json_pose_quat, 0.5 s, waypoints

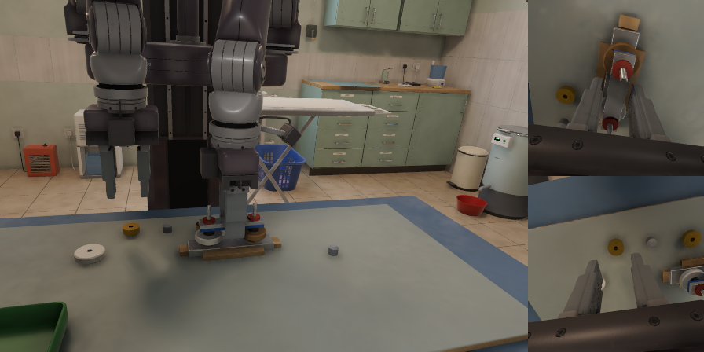R 402 -125 89, -1 0 -100, 0 100 0, 37. L 472 23 53, 0 0 -100, 100 1 0, 33. Base. Camera 952 -72 308, -90 26 -34, 26 96 6
{"right": {"position": [0.402, -0.125, 0.089], "rotation": [0.003, 0.002, -1.000, 0.001], "gripper": 0.037}, "left": {"position": [0.472, 0.023, 0.053], "rotation": [0.000, -0.702, -0.712, 0.001], "gripper": 0.033}, "base": [0.000, 0.000, 0.000]}

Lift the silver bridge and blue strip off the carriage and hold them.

{"left": {"position": [0.472, 0.023, 0.055], "gripper": 0.000}}
